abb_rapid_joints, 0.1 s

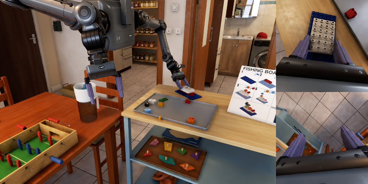R joints 30 115 -38 127 -61 0 -24, 343 -529 309, 28 -13 -95, -62 -78 -8, 94. L joints 17 83 -82 108 19 1 -121, 373 368 49, 66 -42 -62, -53 -85 0, 63. Torso joints 496. Base. Camera 757 -1036 591, -45 81 -38, 87 48 -2
T_ROB_R: MoveAbsJ [29.8,115.0,-38.4,127.3,-60.7,-0.4,-24.1], vmax, fine, tool0;
T_ROB_R: g_MoveTo 94.0;
T_ROB_L: MoveAbsJ [17.4,83.0,-81.8,108.4,18.6,1.1,-121.1], vmax, fine, tool0;
T_ROB_L: g_MoveTo 62.6;
Set_torso [496.3];
Set_base [0.0,0.0,0.0];

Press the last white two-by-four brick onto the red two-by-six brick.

T_ROB_R: MoveAbsJ [29.8,114.9,-38.5,127.3,-60.7,-0.5,-24.1], vmax, fine, tool0;
T_ROB_L: MoveAbsJ [17.4,83.0,-81.7,108.3,18.6,1.2,-121.0], vmax, fine, tool0;
T_ROB_L: g_MoveTo 81.6;
Set_base [-0.2,0.0,0.0];
